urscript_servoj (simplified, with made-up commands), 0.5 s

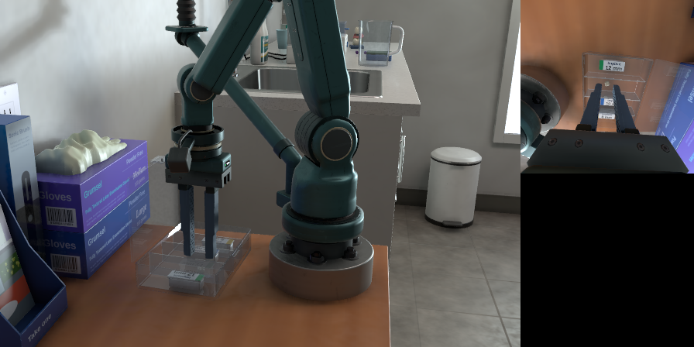R joints 18 5 143 0 32 121, 145 -91 44, 0 0 -100, 65 -76 0, 21. Camera 499 580 397, -53 -79 -31, -83 56 1
servoj([0.3221, 0.0951, 2.4928, 0.0031, 0.5522, 2.1086])
rq_move(189)

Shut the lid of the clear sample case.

servoj([0.3339, -0.2001, 2.0409, 0.0016, 1.2954, 2.0988])
rq_move(170)
